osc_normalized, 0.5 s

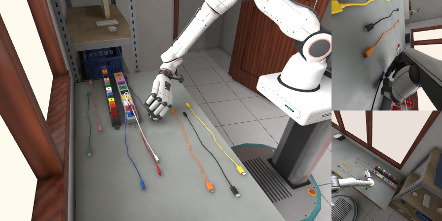R 710 -145 11, 67 0 -74, 0 100 0, 0, tips 24 54 154, 26 79 157, 9 61 106, -14 57 94, -31 56 85. Base. Camera 881 637 651, -25 -76 -61, -95 31 0

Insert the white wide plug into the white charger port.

[-0.183, -0.028, -0.004, 0.000, 0.000, 0.000, 1.00, 0.000, 0.000, 0.000, -0.001, 0.001, 0.006, 0.000, 0.000, 0.000, 0.000, 0.000, 0.000, 0.000, 0.000, 0.000, 0.000, 0.000, 0.000]
